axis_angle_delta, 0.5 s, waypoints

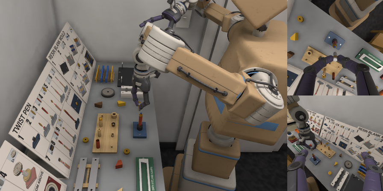R 400 -139 382, 55 70 -45, 80 -60 4, 126, tips 0 -74 146, 0 74 147. L 381 111 169, 0 0 -100, -79 61 0, 6, tips 0 12 146, 0 -11 146. Base. Camera 231 809 784, 15 -77 -62, -97 -25 7

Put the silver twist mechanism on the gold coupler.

right position: 0.0 0.0 0.0; rotation: -0.70 0.71 0.07 0.1
left position: -0.8 -1.3 -1.0; rotation: -0.09 -0.04 0.99 4.0; gripper: 0.0; thumb: 0.0 -0.5 -0.2; index: 0.0 0.6 -0.3
base: 0.0 0.0 0.0
